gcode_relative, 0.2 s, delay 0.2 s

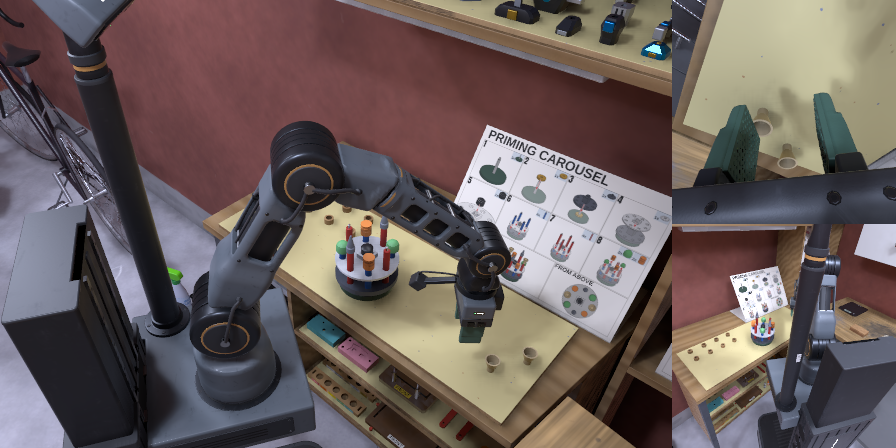R 482 -59 96, -1 1 -100, 29 96 1, 46. Base. Camera 79 -675 922, 19 74 -64, 97 -26 -2

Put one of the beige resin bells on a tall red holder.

G91 G1 X9.6 Y-12.4 Z-8.7 A0.0 B0.3 C0.0 S45.6
